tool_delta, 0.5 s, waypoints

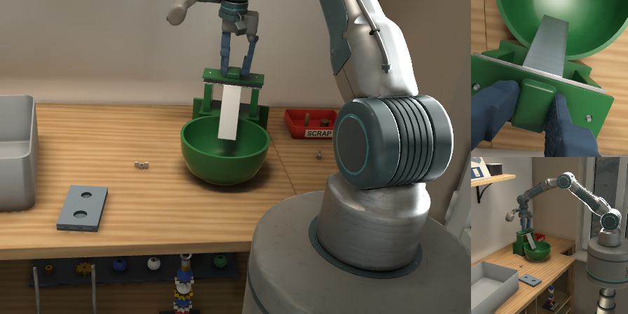R 32 534 1342, -1 100 1, -100 -1 6, 31. Base. Camera 741, 5 50 86, 100 -9 0

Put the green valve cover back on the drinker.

R501500510500500500515 B500500500
